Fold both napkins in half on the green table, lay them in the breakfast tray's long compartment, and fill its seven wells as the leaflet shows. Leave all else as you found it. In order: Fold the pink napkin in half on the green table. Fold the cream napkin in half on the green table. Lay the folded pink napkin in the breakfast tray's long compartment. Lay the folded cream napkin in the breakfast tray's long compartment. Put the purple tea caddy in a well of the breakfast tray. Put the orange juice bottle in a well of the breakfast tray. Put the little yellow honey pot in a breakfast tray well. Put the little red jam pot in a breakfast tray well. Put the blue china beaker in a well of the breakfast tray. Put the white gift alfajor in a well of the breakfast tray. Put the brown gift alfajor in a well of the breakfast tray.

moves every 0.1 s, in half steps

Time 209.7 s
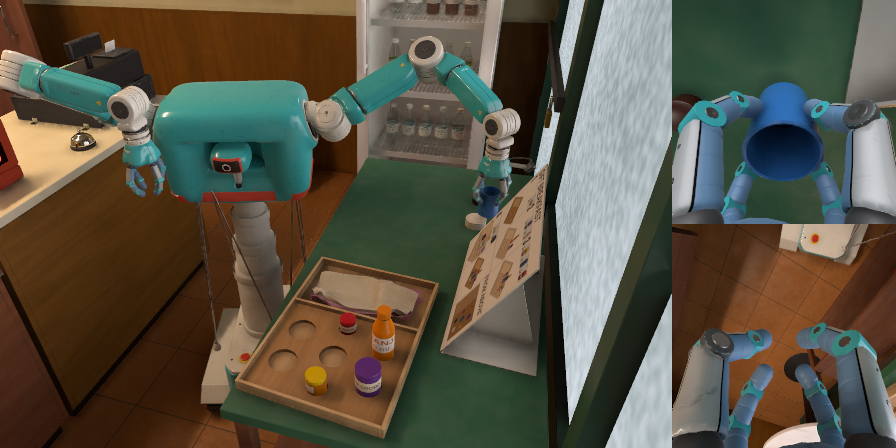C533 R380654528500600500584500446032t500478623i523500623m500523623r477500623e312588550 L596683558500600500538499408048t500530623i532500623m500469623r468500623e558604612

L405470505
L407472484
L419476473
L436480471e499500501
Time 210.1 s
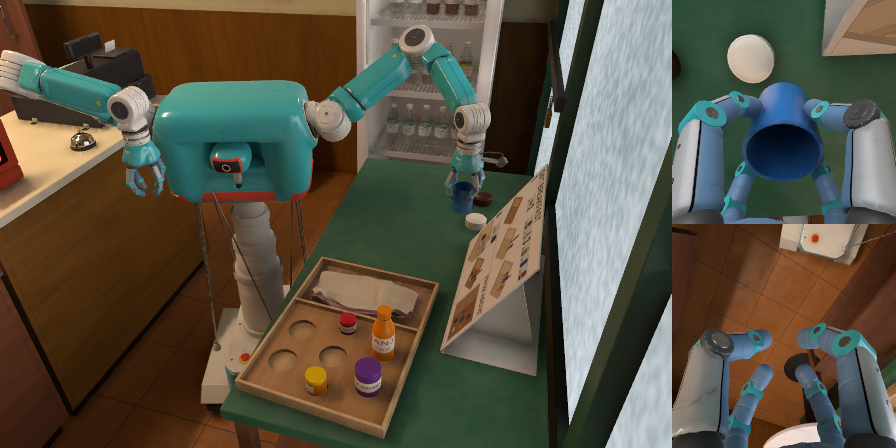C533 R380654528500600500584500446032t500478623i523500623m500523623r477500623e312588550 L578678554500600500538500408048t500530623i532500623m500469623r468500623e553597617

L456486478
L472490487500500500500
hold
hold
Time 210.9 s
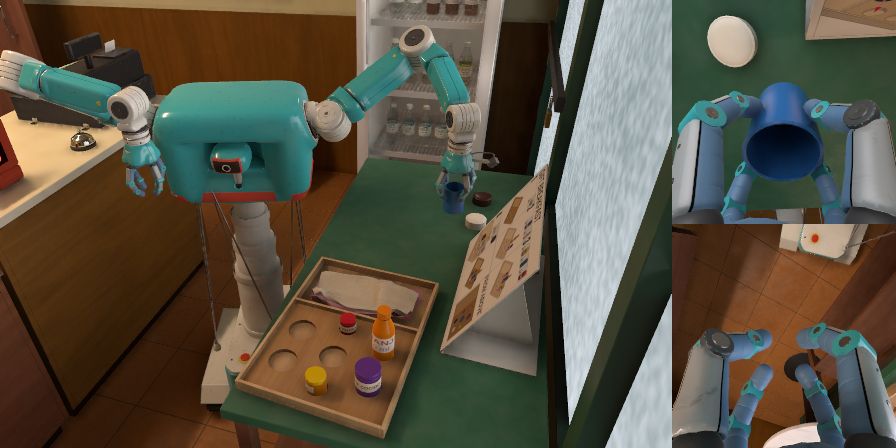C533 R380654528500600500584500446032t500478623i523500623m500523623r477500623e311589550 L573676551500600500538500408048t500530623i532500623m500469623r468500623e553598617

B512500477
L499498496 B521499459
R497500497 B528498444
L497496494 B533498434
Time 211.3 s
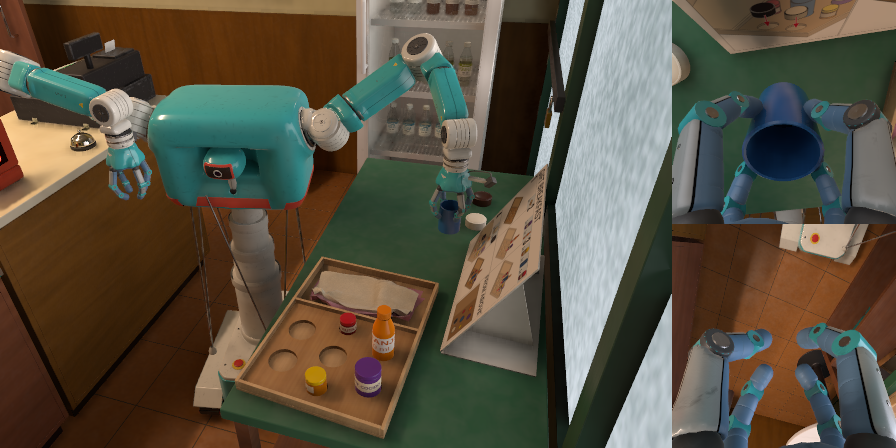C533 R370654524500600500576500436032t500478623i523500623m500523623r477500623e306589552 L564676523500600500526500404048t500530623i532500623m500469623r468500623e553598595

R499498501 L499496499 B537497430
B538495432
Li477499491r523499491 B536495438
Li477499491r523499491 B532493451
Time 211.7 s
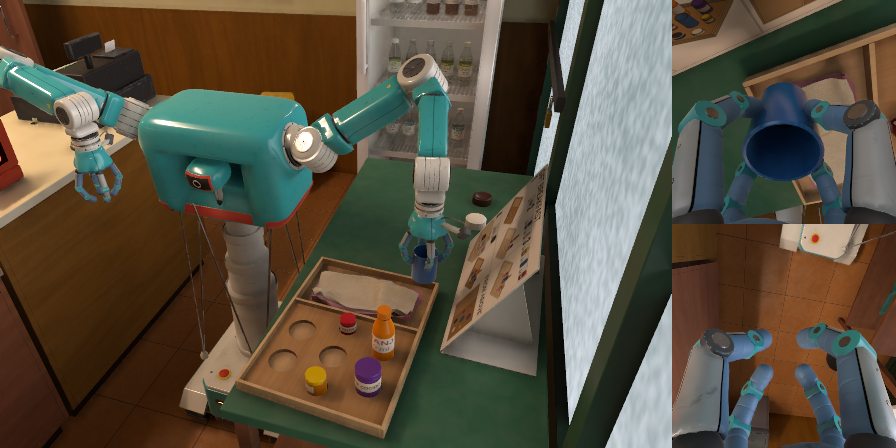C533 R352654521500600500560500420032t500478623i523500623m500523623r477500623e296589564 L540676476500600500503500400048t500530623i532500623m500469623r468500623e546598549

Li477499491r523499491 B526492471
L501496504i477499491r524499491 B517490490
R504496502 L505496506i477499491r523499491 B509489506
R505494506 Li477499491r523499491 B509489513
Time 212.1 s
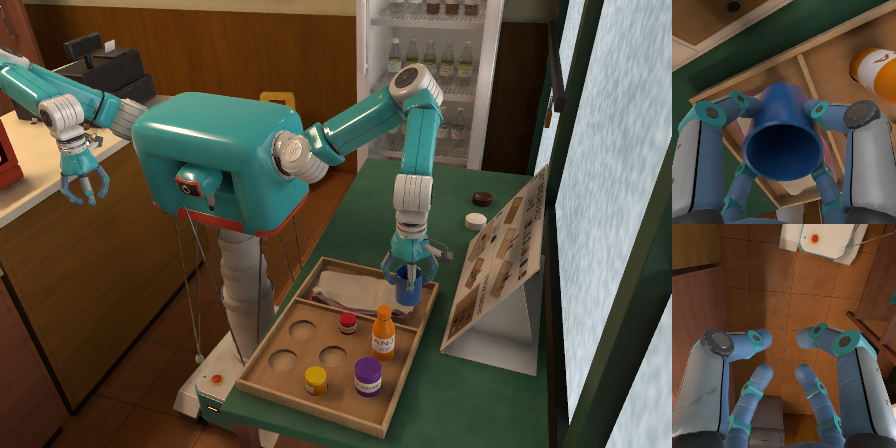C533 R346654519500600501555500417032t500478623i523500623m500523623r477500623e292589567 L532677463500600500498500400048t500530623i532500623m500469623r468500623e541598531

Li477499491r523499491 B518489519
Li477499491r523499491 B532490529
L495498494i477498491r523498491 B545492545
R499500493 L500498497i477498491r523498491 B553494558
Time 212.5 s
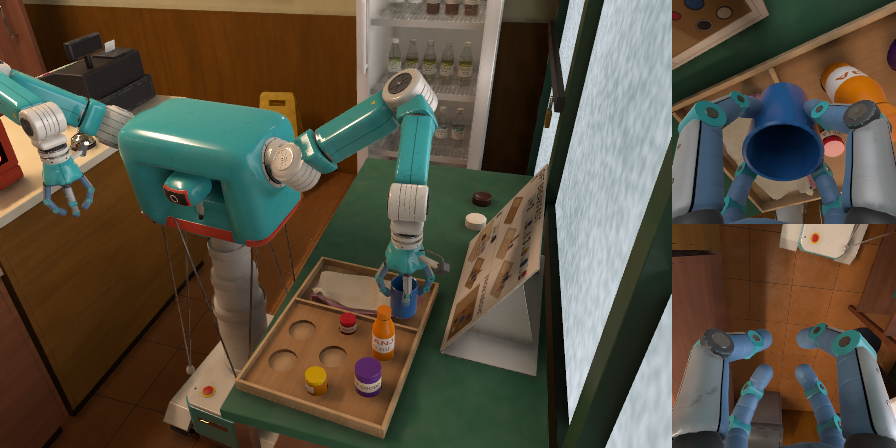C533 R342654506500600500556500417032t500478623i523500623m500523623r477500623e287589553 L529676453500600500499500400048t500530623i532500623m500469623r468500623e536598521

Li477498491r523498491 B557496564
L503496503i477498491r523498491 B557498562
Li477498491r523498491 B552500556
L500498500i477498491r523498491 B542500547
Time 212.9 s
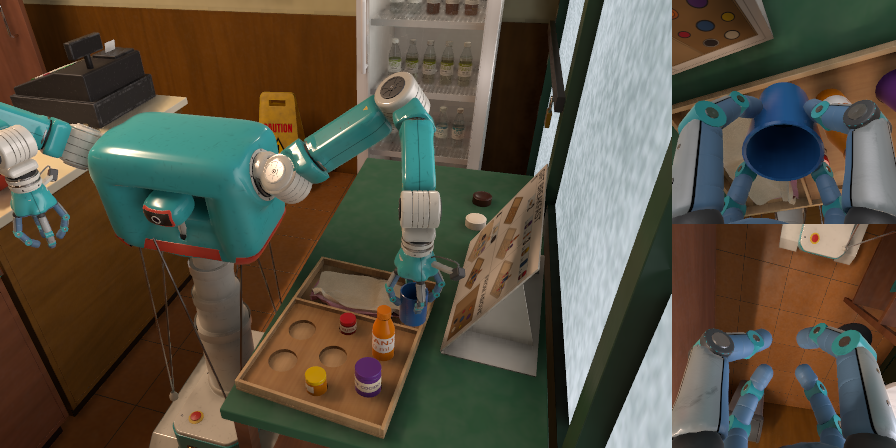C533 R341654473500600501567501426032t500478623i523500623m500523623r477500623e281589516 L534677448500600500514500401048t500530623i532500623m500469623r468500623e531598517

Li477498491r523498491 B529502531
Li477498491r523498491 B515503516
L501494504i477498490r523498491
Li477498490r523498491
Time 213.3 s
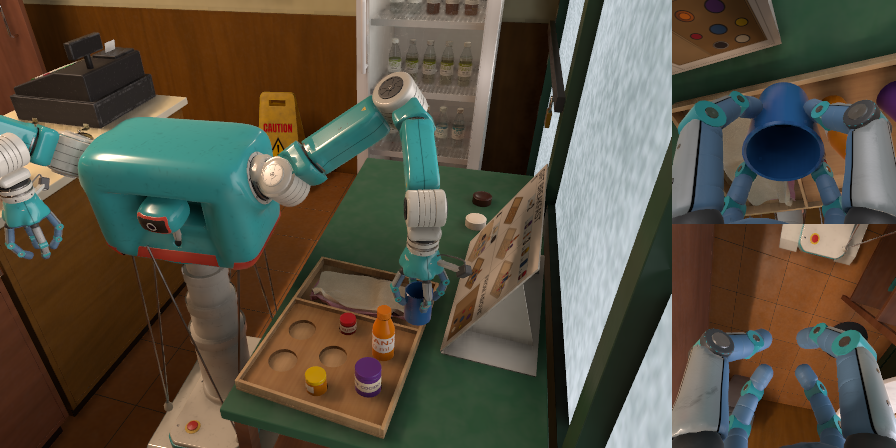C533 R342654466500600500570500429032t500478623i523500623m500523623r477500623e280589502 L536676448500600500518500402047t500530623i531500623m500469623r468500623e530598516

R500498503 Li477498491r523498491
L499498499i477498491r523498491
Li477498491r523498491
Li477498491r523498491
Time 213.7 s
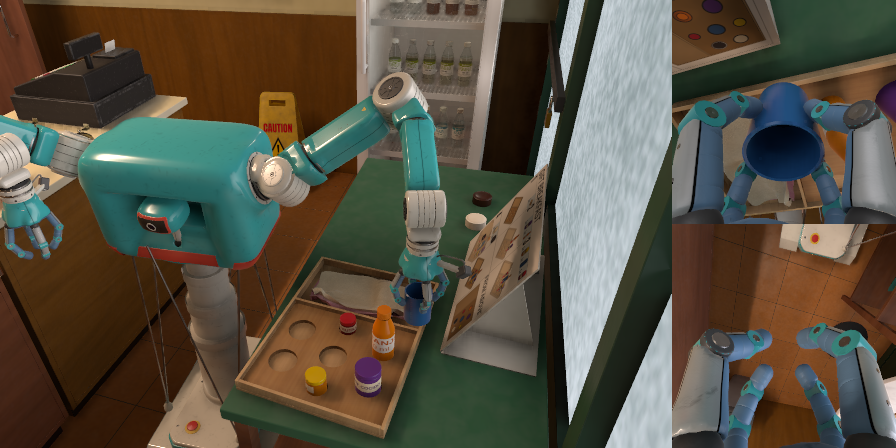C533 R342654466500600500570500429032t500478623i523500623m500523623r477500623e280589502 L536676448500600500517500402047t500530623i531500623m500469623r468500623e530598516

Li477498491r523498491
Li477498491r523498491
Li477498491r523498491
Li477498491r523498491 B500500500
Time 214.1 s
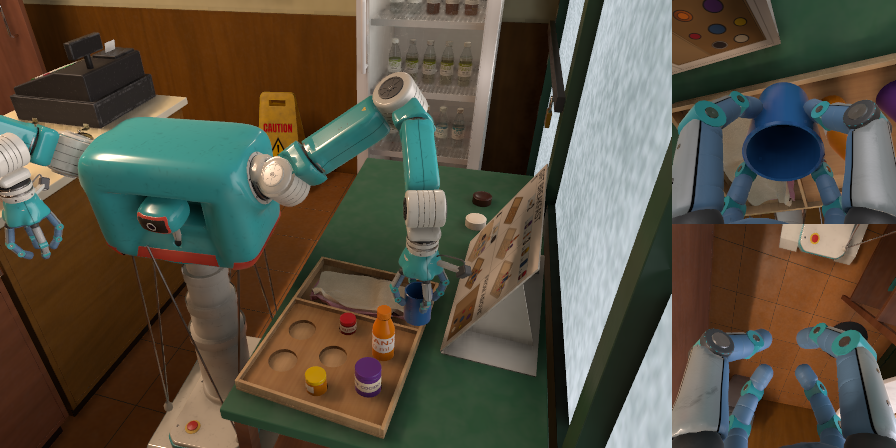C533 R342654466500600500570500429032t500478623i523500623m500523623r477500623e280589502 L536676448500600500517500402047t500530623i531500623m500469623r468500623e530598516

L493496507i477498491r523498491
L481496515i477498491r523498491
L460496528i477498491r523498491
L441494540i477498491r523498491
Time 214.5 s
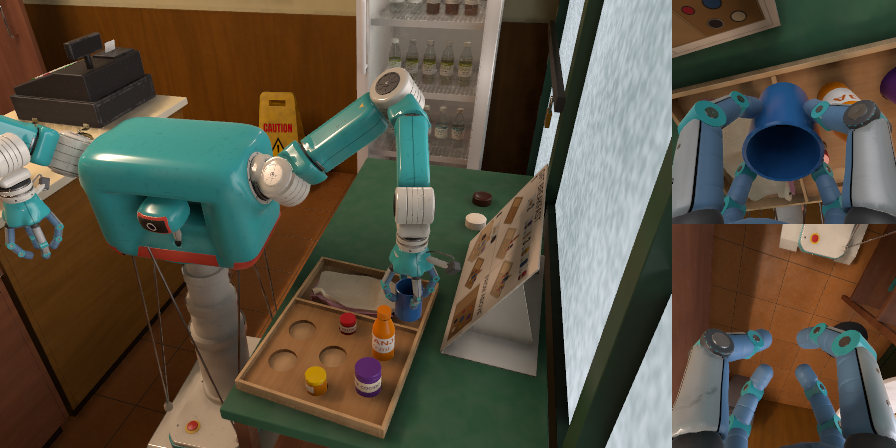C533 R342654466500600500570500429032t500478623i523500623m500523623r477500623e280589502 L530676452500600500517500402047t500530623i531500623m500469623r468500623e529596519

L424494550i477498491r523498491
L411494551i477498491r523497491
L402494529i477497491r523497491e491492511
L400494499i477497491r523497491e508506476
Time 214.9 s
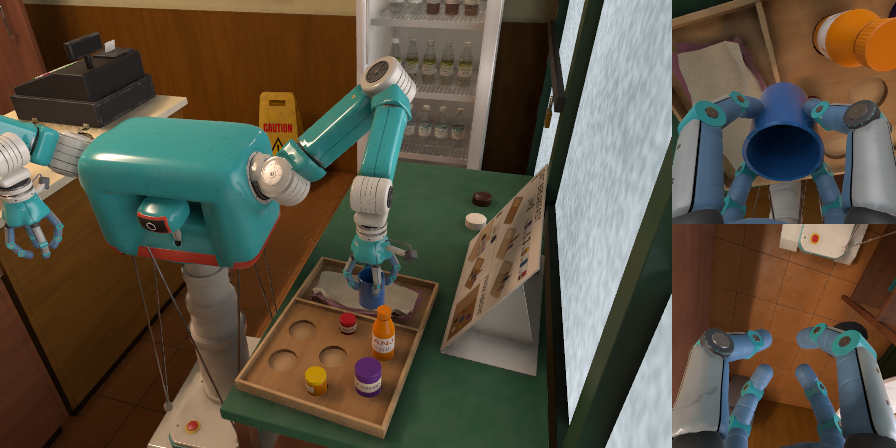C533 R342654466500600500570500429032t500478623i523500623m500523623r477500623e280589502 L510675459500600500518500402047t500530623i531500623m500469623r468500623e525592525

L413496460i477497491r523497491e526520433
L428496430i477497491r523497491e539540400
L441506413i477497491r523497491
L449520417i477497491r523497491
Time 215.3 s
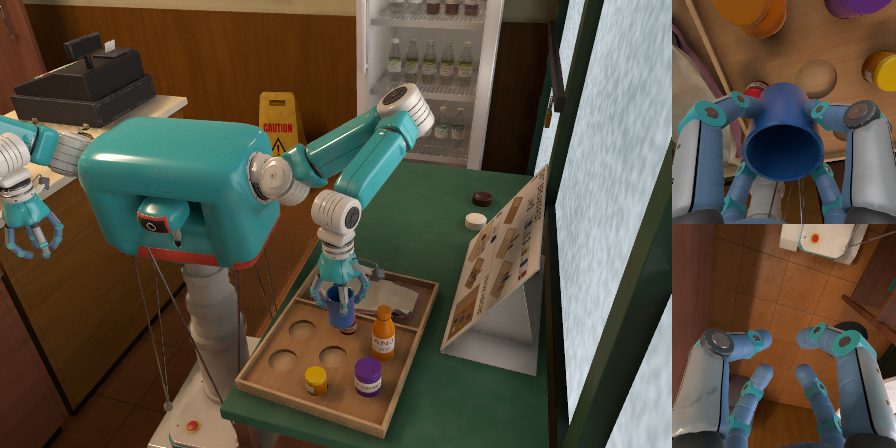C533 R342654466500600500570500429032t500478623i523500623m500523623r477500623e280589502 L495677444500600500517500402047t500530623i531500622m500469623r468500623e532600506

L463540439i477497491r523497491
L479554462i477497491r523497491
L491548484i477497491r523497491
L497532497i477497491r523497491
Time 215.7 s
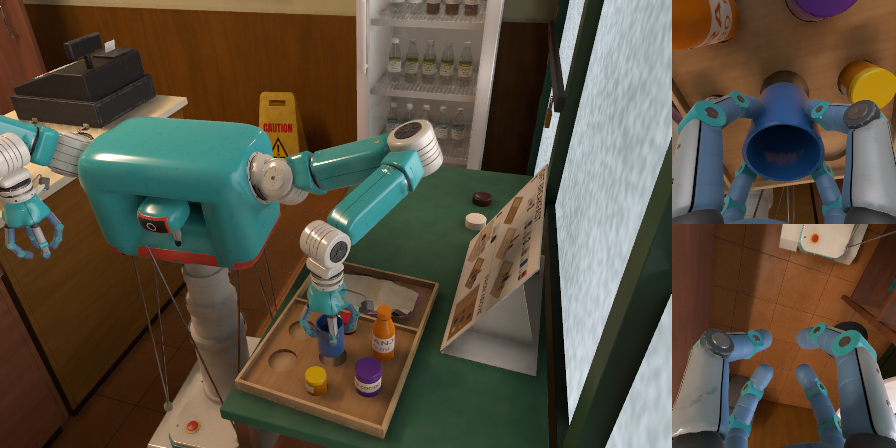C533 R342654466500600500570500429032t500478623i523500623m500523623r477500623e280589502 L491686437500600501518501402047t500530623i531500622m500469623r468500623e536613490

L500514503i477497491r523497491
Li477497491r523497491
Li477497491r523497491
Li477497491m499524490r523497491
Li477497491m499524490r523497491
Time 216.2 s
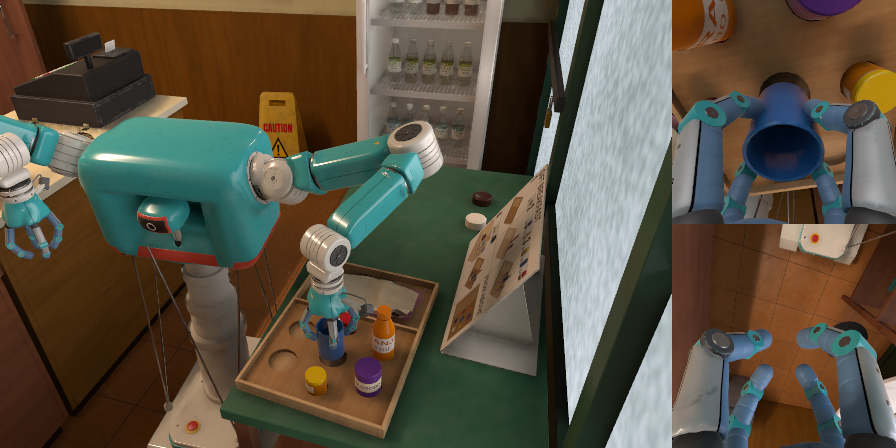C533 R342654466500600500570500429032t500478623i523500623m500523623r477500623e280589502 L491689437500600500517500402047t500530623i531500622m500469623r468500623e536614490

L501500499i477497491r523497491
L503502497i477497491r523497491
L503504497i477497491r523497491
L503506497i477497491r523497491
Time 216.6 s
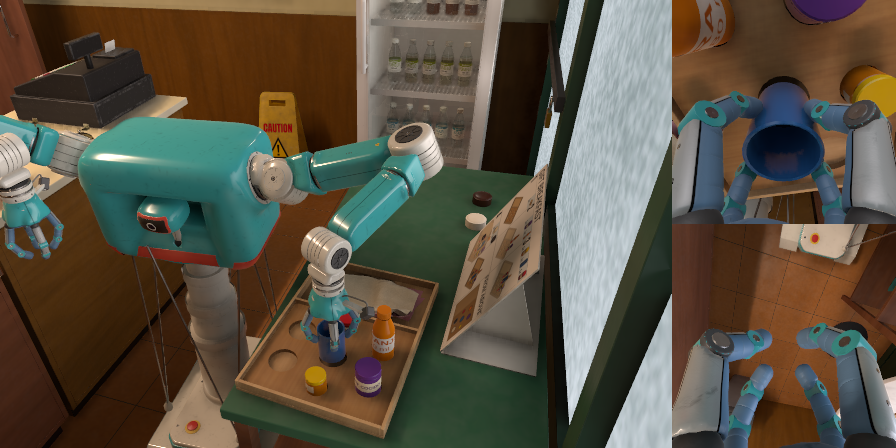C533 R342654466500600500570500429032t500478623i523500623m500523623r477500623e280589502 L491690436500600500518500402047t500530623i531500622m500469623r468500623e536615489

L501506499i477497491r523497491
L500506500i477497491r523497491
L501508501i477497491r523497491
L501508501i477497491r523497491
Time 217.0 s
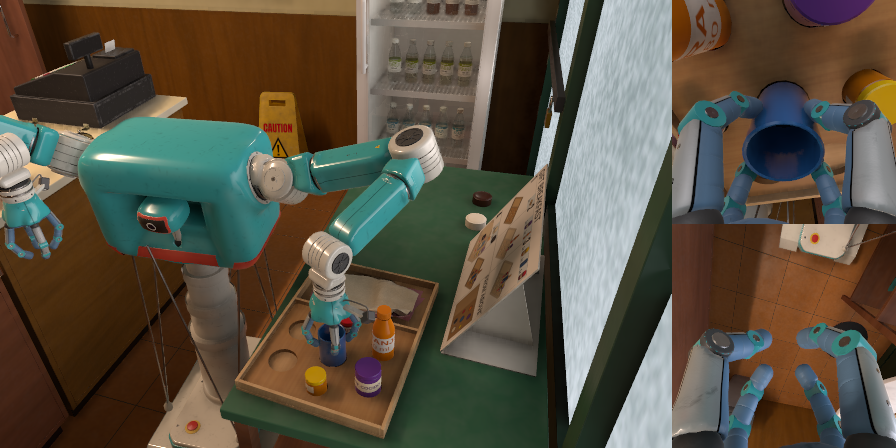C533 R342654466500600500570500429032t500478623i523500623m500523623r477500623e280589502 L491692436500600500517500402047t500530623i531500622m500469623r468500623e536616489

L499506501i477497491m499524490r523496491
L499506501i477497491m499524490r523496491
L501508501i477496491m499524490r523496491
L501508501i477496491m499524490r523496491
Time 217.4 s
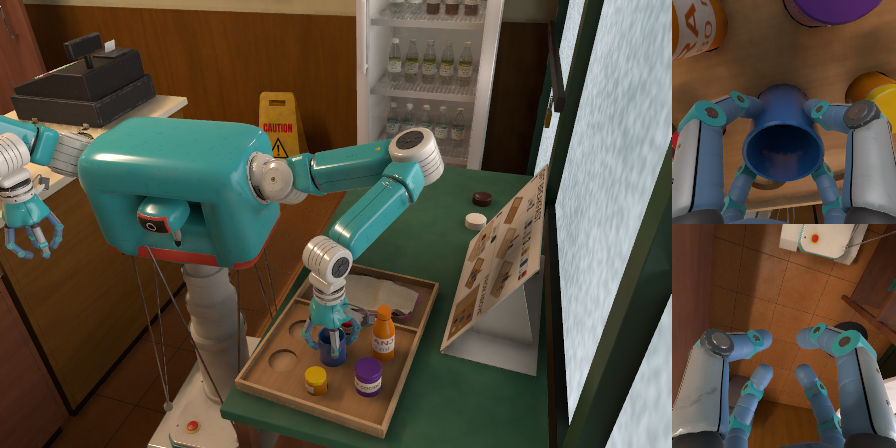C533 R342654466500600500570500429032t500478623i523500623m500523623r477500623e280589502 L491695436500600500517500402047t500530622i531500622m500469623r468500623e536617488

L500506500i477496491m499524490r523496491
L500496500i477496491m499524491r523496492
Li477496491m499524491r523496492
Li477496491m499524491r523496492
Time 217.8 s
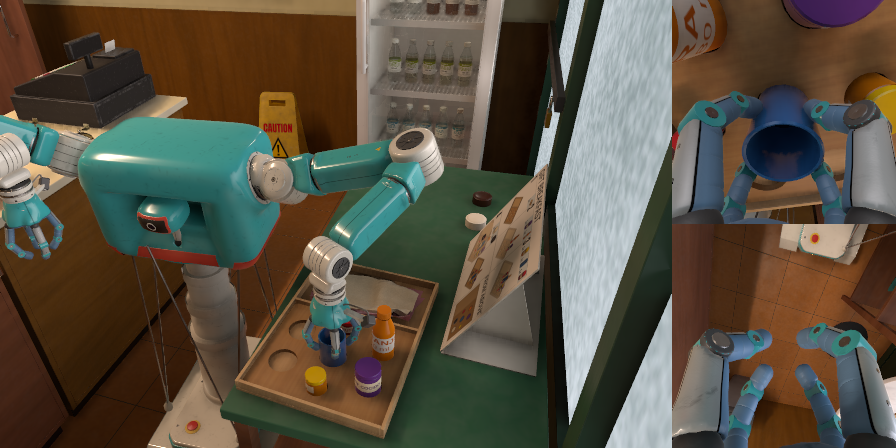C533 R342654466500600500570500429032t500478623i523500623m500523623r477500623e280589502 L491694436500600500517500402047t500530622i531500622m500469623r468500623e536617488

L500496503i477496491m499524490r523496491
Li477496491m499524490r523496491
Li477496491m499524490r523496491
L499498501t500492497i487498496m500514496r513498496
Lt500499500i499500500m500501500r501500500
Lt500501500i501500500m500499500r499500500
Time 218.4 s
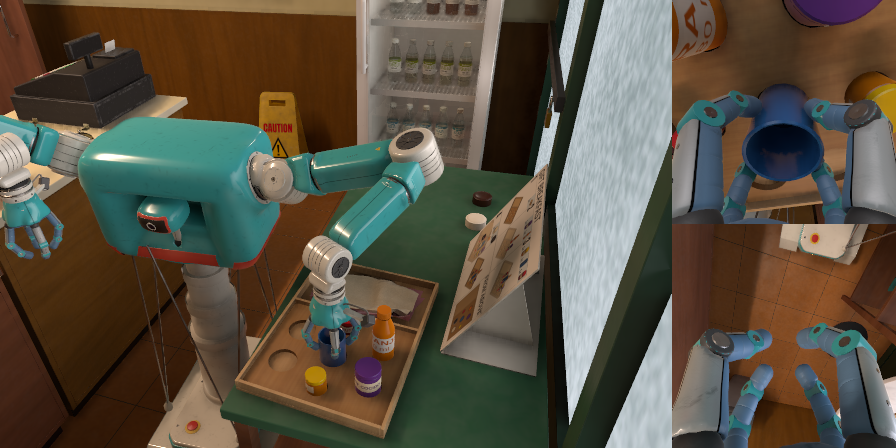C533 R342654466500600500570500429032t500478623i523500623m500523623r477500623e280589502 L491694436500600500517500402050t500531623i533500623m500467623r467500623e536617488

Lt500502500i502500500m500498500r498500500
Lt500503500i503500500m500497500r497500500
Lt500503500r497500500
Lt500503500m500498500r498500500
hold
L501496501t500505500i504500500m500495500r496500500
L501492501t500505500
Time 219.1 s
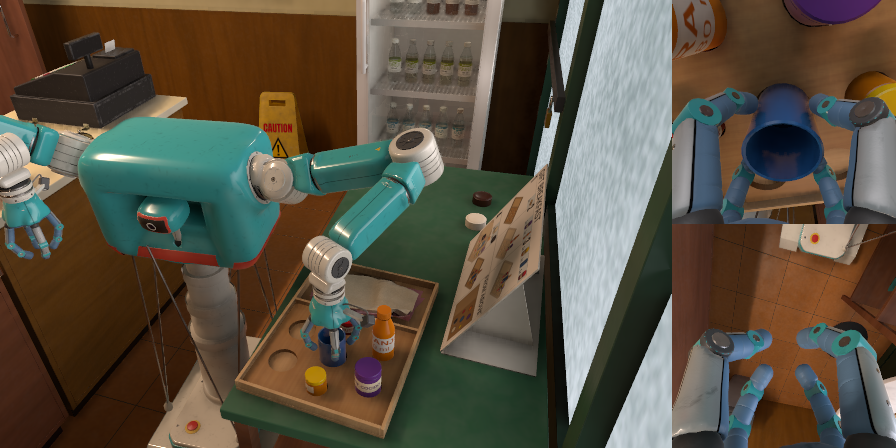C533 R342654466500600500570500429032t500478623i523500623m500523623r477500623e280589502 L491694436500600500517500402060t500536623i537500623m500463623r463500623e536617488

L501486501
L500478500i502500500
L500464500
L499444501
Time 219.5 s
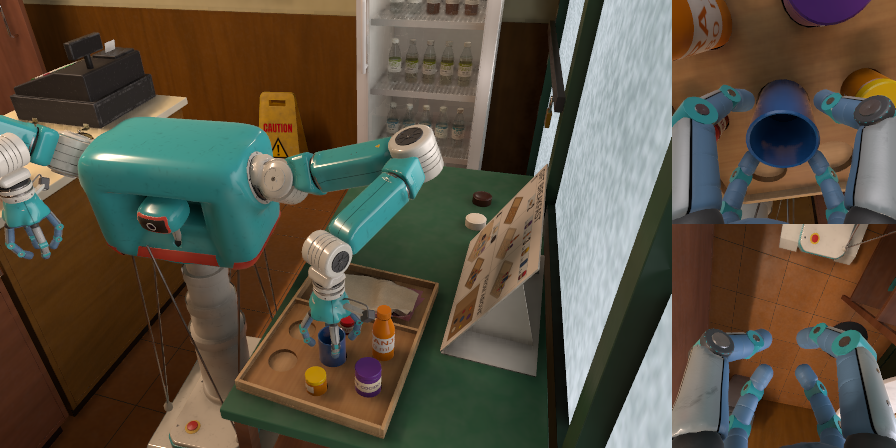C533 R342654466500600500570500429032t500478623i523500623m500523623r477500623e280589502 L491690436500600500517500402067t500540623i540500623m500460623r460500623e536615489

L503424503
L507406502499500499500
L523406501t500505500i505500500m500495500r494500500
L554420503
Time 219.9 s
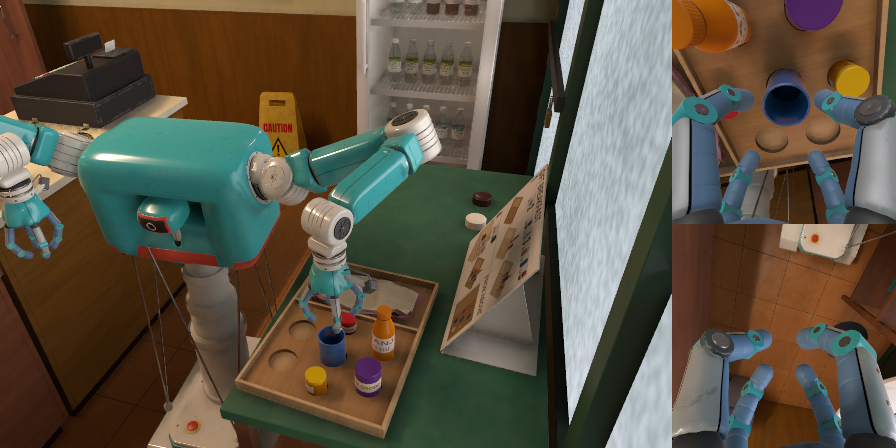C533 R342654466500600500570500429032t500478623i523500623m500523623r477500623e280589502 L493672436500600499517499402069t500541623i541500623m500459623r459500623e535608495

L581446503
L598472503r498500500
L605490502
L606496504501500499500i501500500
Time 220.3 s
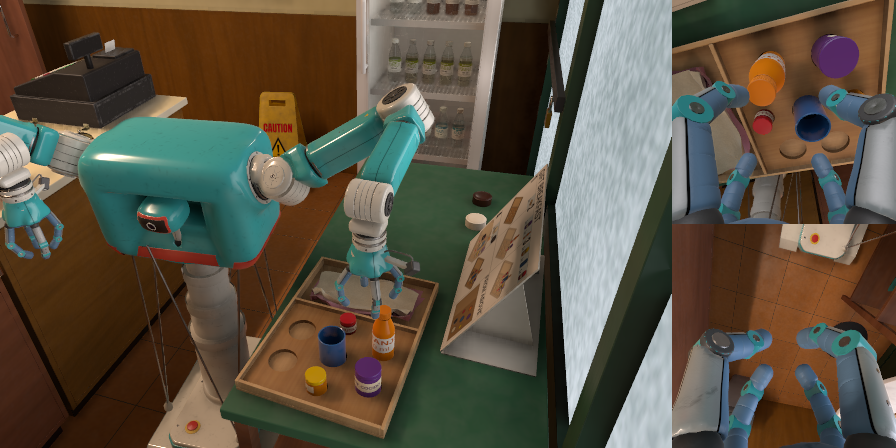C533 R342654466500600500570500429032t500478623i523500623m500523623r477500623e280589502 L510665437500600499518499402076t500545623i544500623m500455623r455500623e532599506

L606498504e500498518
L606500504500500500500
L593512502
L566534502
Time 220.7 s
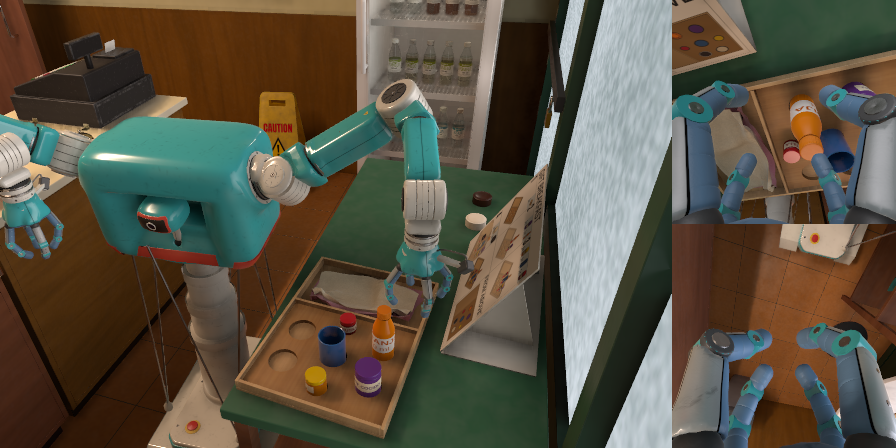C533 R342654466500600500570500429032t500478623i523500623m500523623r477500623e280588502 L535666437500600500518500402076t500545623i545500623m500455623r455500623e532599509

L540544502
L518538502
L504522502
L499508501
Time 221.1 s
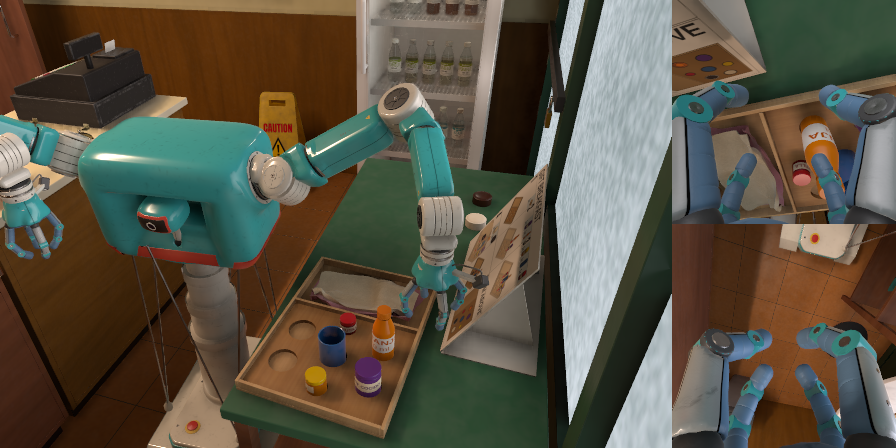C533 R342654466500600500570500429032t500478623i523500623m500523623r477500623e280588502 L541674437500600500518500402076t500545623i545500623m500455623r455500623e532601507

L499500501
hold
hold
B499500503
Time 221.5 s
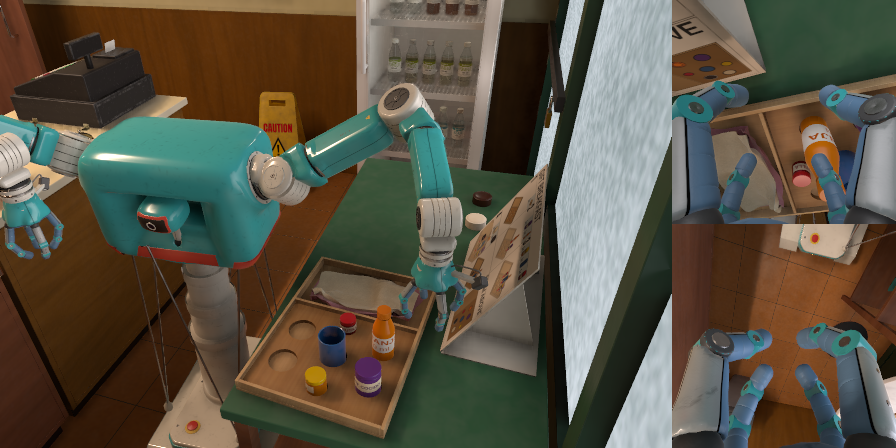C533 R342654466500600500570500429032t500478623i523500623m500523623r477500623e280588502 L540674437500600500518500402076t500545623i545500623m500455623r455500623e532601507

B494500512
B488500527
L504496507 B481500543
R504496504 L504496507 B475500556
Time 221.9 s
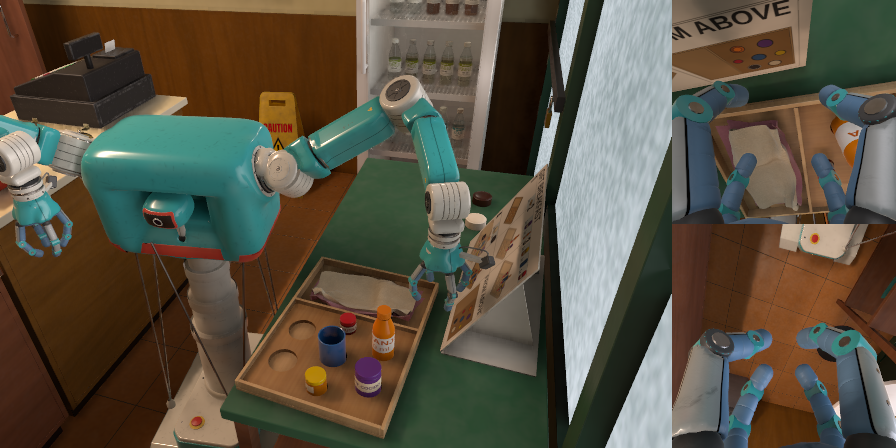C533 R348654468500600500575500434032t500478623i523500623m500523623r477500623e282588500 L548674455501600500525500403076t500545623i545500623m500455623r455500623e534601520

L501498504 B471501568
B468502579
L501498501 B466502589
B465503596
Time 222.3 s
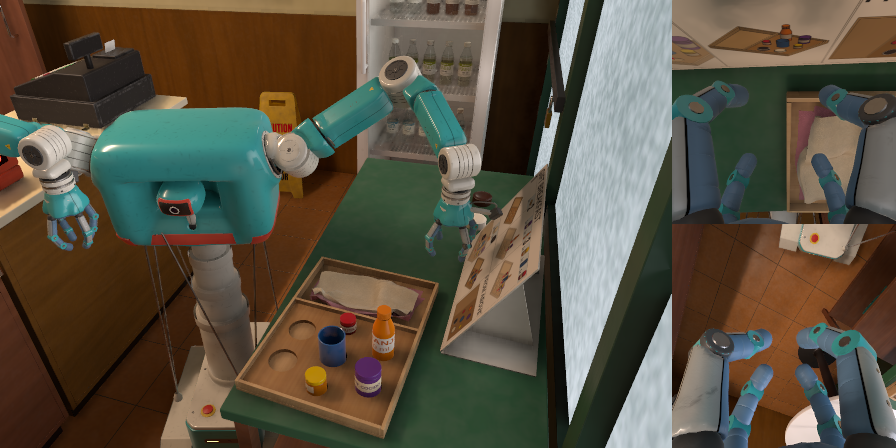C533 R359654474500600500584500446032t500478623i523500623m500523623r477500623e290588495 L559674489501600500538500408076t500545623i545500623m500455623r455500623e536600555

B467504597
R501498499 B471505593
B476506586
L499498499 B481506575
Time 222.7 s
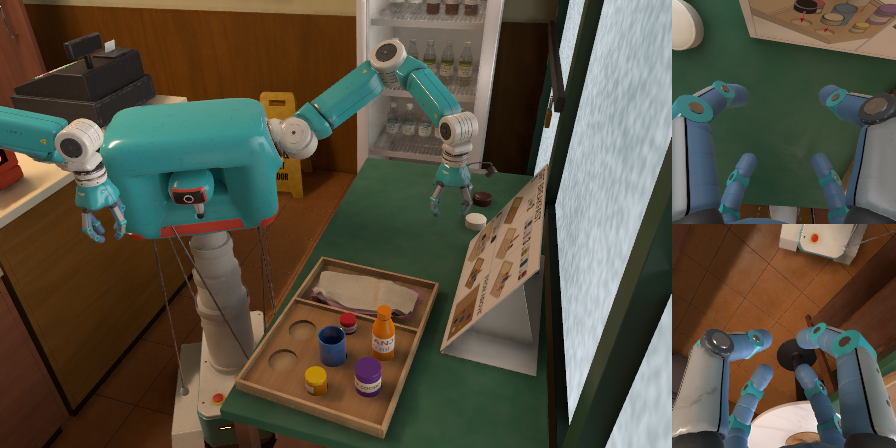C533 R374654481500600500593500463032t500478623i523500623m500523623r477500623e301588489 L567674536501600500556499417076t500545623i545500623m500455623r455500623e531600592

L499498499 B487507560
R497498500 B495508540
L500498494
hold
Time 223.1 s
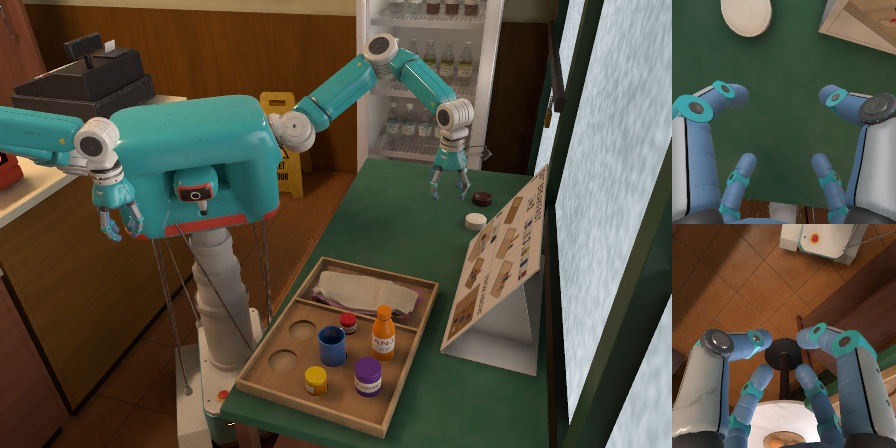C533 R381654482500600500596500472032t500478623i523500623m500523623r477500623e309588483 L568674552500600500563500422076t500545623i545500623m500455623r455500623e527600609

R497498500 L496498496
L497496503
hold
hold
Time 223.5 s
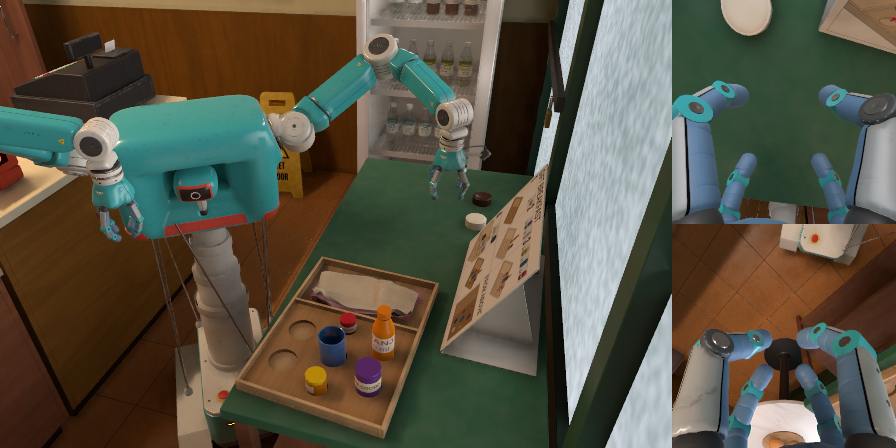C533 R381654482500600500596500472032t500478623i523500623m500523623r477500623e309588483 L568674552501600500563500422076t500545623i545500623m500455623r455500623e527601609

hold
hold
L507504505 B500500500
L518512508
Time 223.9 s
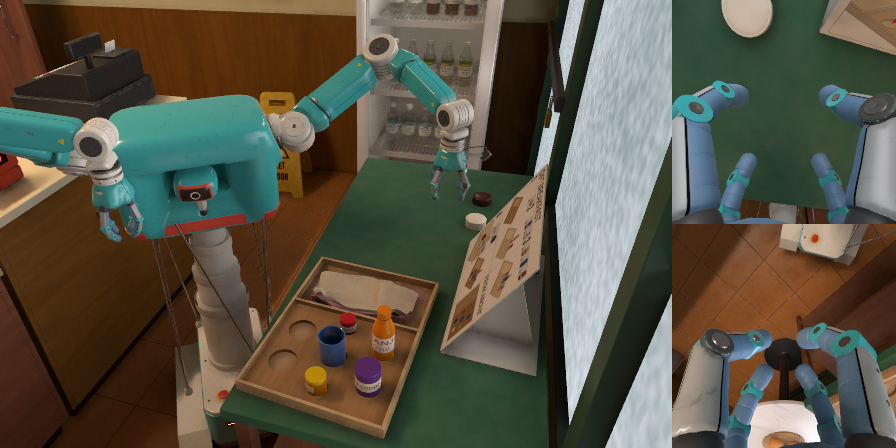C533 R380654482500600500596500472032t500478623i523500623m500523623r477500623e309588483 L569675553501600500563500422076t500545623i545500623m500455623r455500623e527601610

L535524514
L553536517
L567548520
L574552525
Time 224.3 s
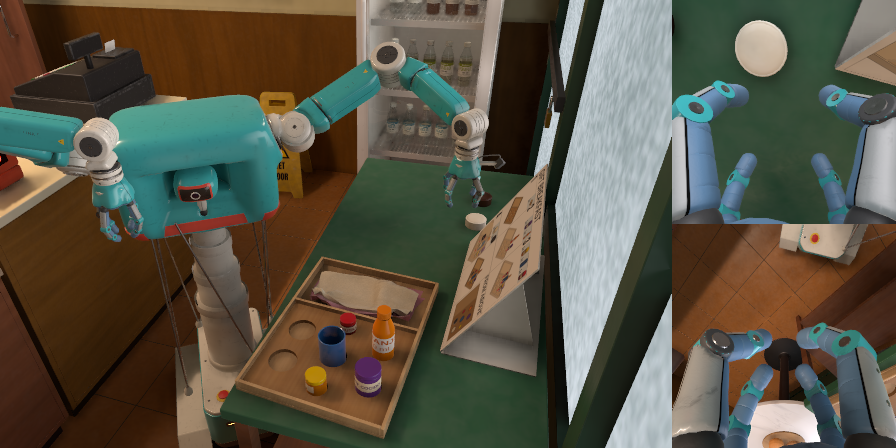C533 R381654482500600500596500472032t500478623i523500623m500523623r477500623e309588483 L581684557500600500563500422076t500545623i545500623m500455623r455500623e531605606

L569550526500500500500
L560542521
L540528515
L525516510
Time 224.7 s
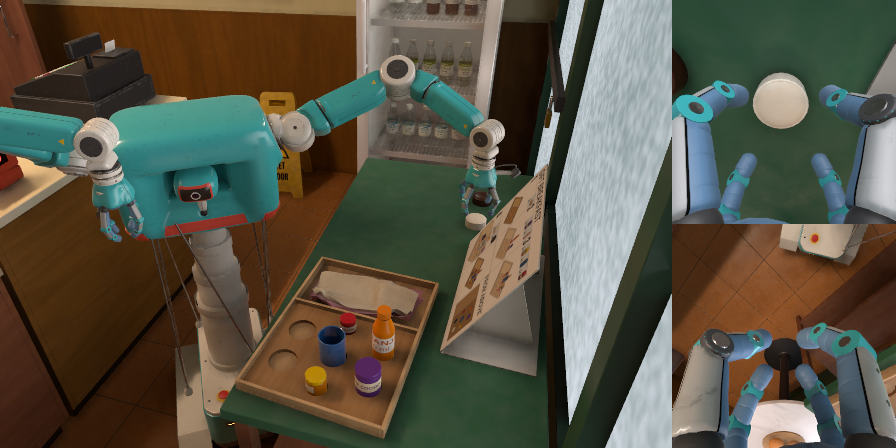C533 R381654482500600500596500472032t500478623i523500623m500523623r477500623e309588483 L592693561500600500563500422076t500545623i545500623m500455623r455500623e537613601

L511506506
hold
hold
hold
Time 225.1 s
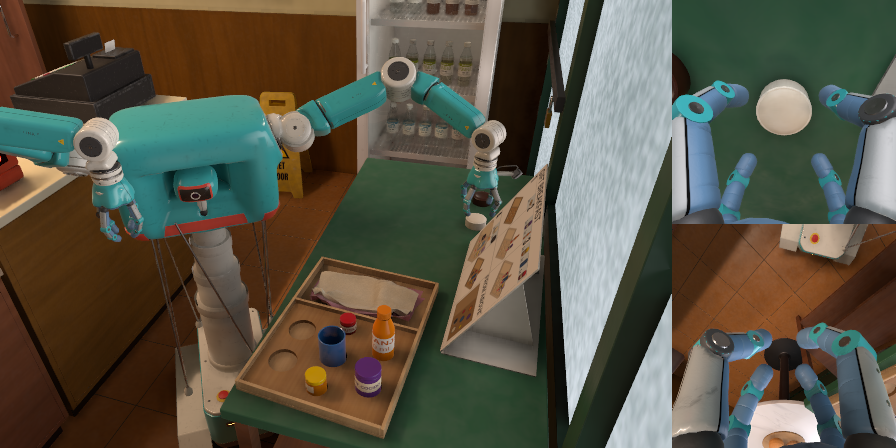C533 R381654482500600500596500472032t500478623i523500623m500523623r477500623e309588483 L593693561500600500563500422076t500545623i545500623m500455623r455500623e538614600

hold
L499508501
L499518501
L499532501
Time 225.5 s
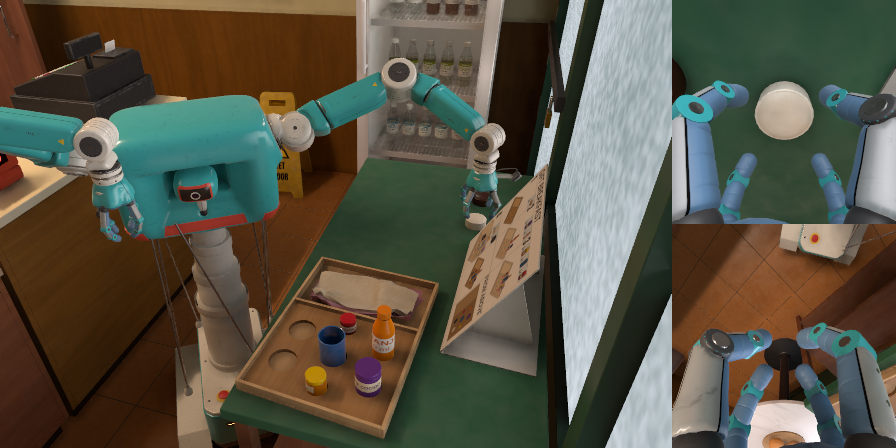C533 R381654482500600500596500472032t500478623i523500623m500523623r477500623e309588483 L593696561501600500563500422076t500545623i545500623m500455623r455500623e538614600

L499540501500500503500
L499534501
L501524501
L501510501
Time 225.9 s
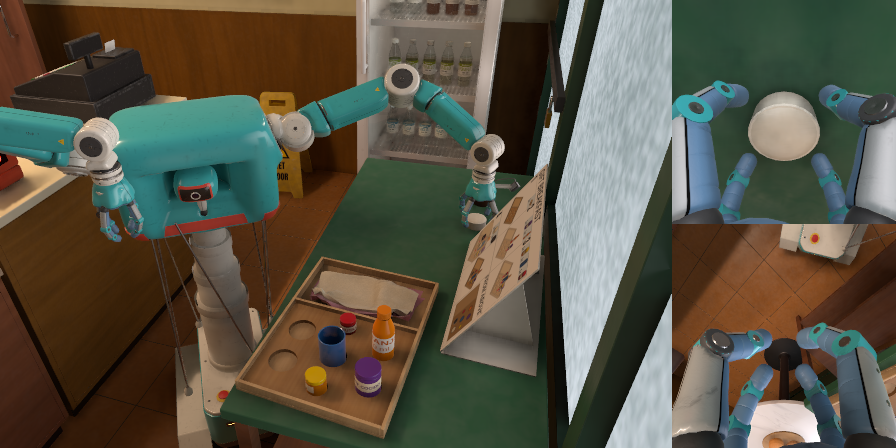C533 R381654482500600500596500472032t500478623i523500623m500523623r477500623e309588483 L593703561499600500563501422076t500545623i545500623m500455623r455500623e539617598

hold
hold
Lt500495500i495500500m500505500r505500500
L499498501
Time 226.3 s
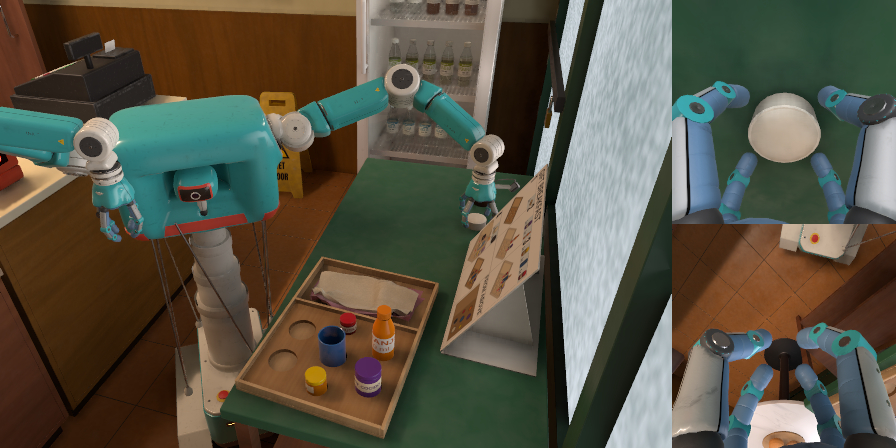C533 R381654482500600500596500472032t500478623i523500623m500523623r477500623e309588483 L593703561499600500563501422072t500542623i543500623m500457623r457500623e540618598

Lt500495500i495500500m500505500r505500500
Lt500495500i495500500m500505500r505500500
Lt500496500i495500500m500505500r505500500
Lt500496500i495500500m500505500r505500500
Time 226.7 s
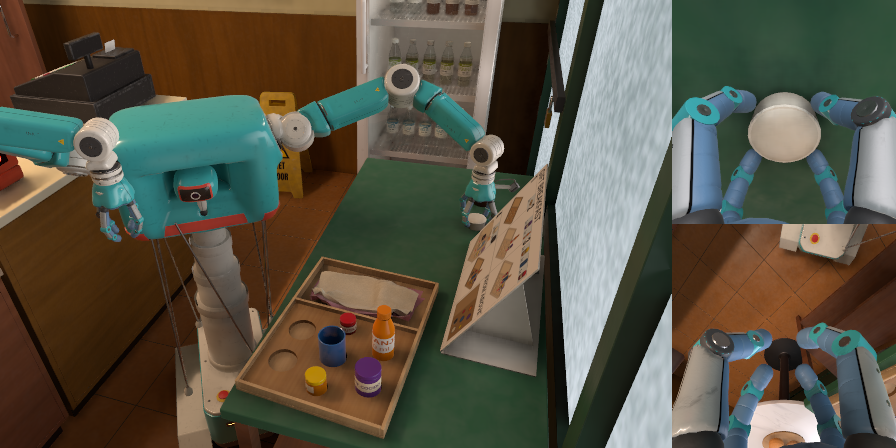C533 R381654482500600500596500472032t500478623i523500623m500523623r477500623e309588483 L593703561499600500563501422061t500537623i537500623m500463623r462500623e539618598

Lt500496500i495500500m500505500r505500500
Lt500496500i495500500m500505500r505500500
Lt500496500i495500500m500505500r505500500
Lt500499500i498500500m500503499r502500499
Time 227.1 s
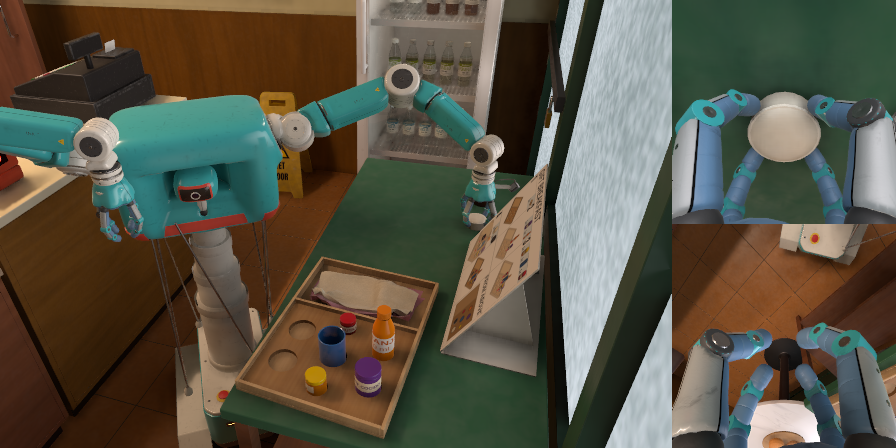C533 R381654482500600500596500472032t500478623i523500623m500523623r477500623e309588483 L593703561499600500563501422055t500534623i534500623m500466624r465500624e539617598

Lt500496499i493500498m500508498r508500498
Lt500494498i491500497m500510497r510500497
Li492500498m500509498r509500498
hold
Lt500495499
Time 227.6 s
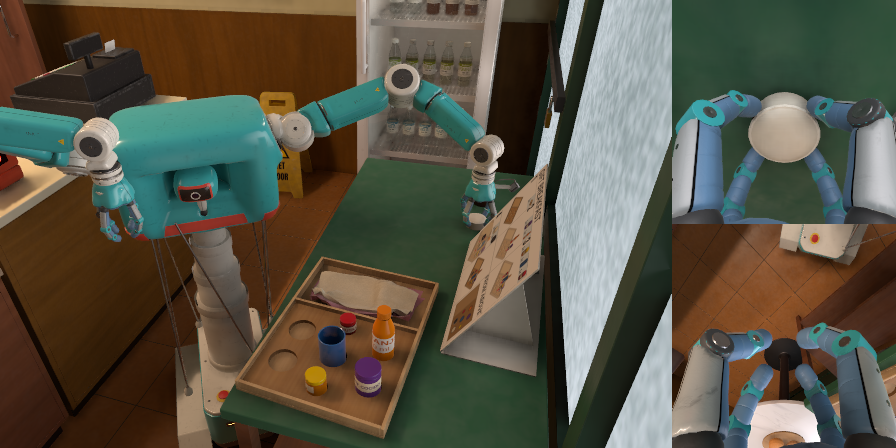C533 R381654482500600500596500472032t500478623i523500623m500523623r477500623e309588483 L593703561499600500563501422053t500533623i533500623m500467623r466500623e539617598

hold
hold
L500486500499502499500
L497474500
L488456492
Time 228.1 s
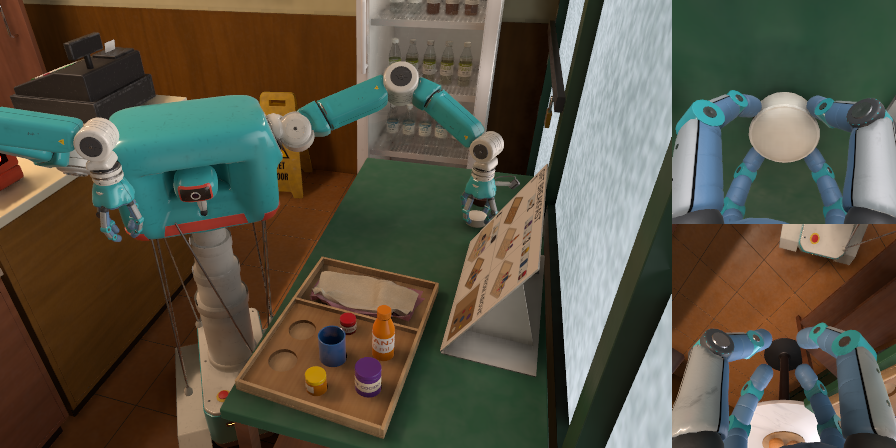C533 R381654482500600500596500472032t500478623i523500623m500523623r477500623e309588483 L593701561500600500562500422053t500533623i533500623m500467623r466500623e539616599

L471450480500502500500
L447462462
L423480445500504500500
L414488438500504500500
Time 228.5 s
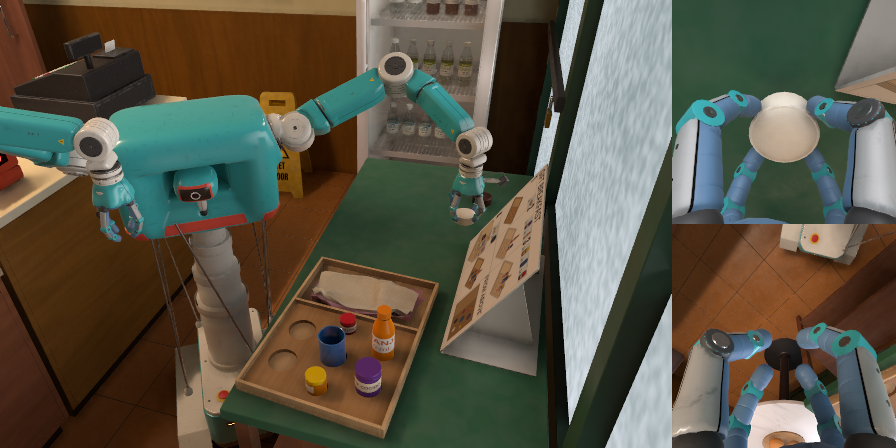C533 R381654482500600500596500472032t500478623i523500623m500523623r477500623e309588483 L580694551500600500561500420053t500533623i533500623m500467623r466500623e536611601

L413490436500504500500
L414490438500504500500
L414490438500504500500
L413490436500504500500
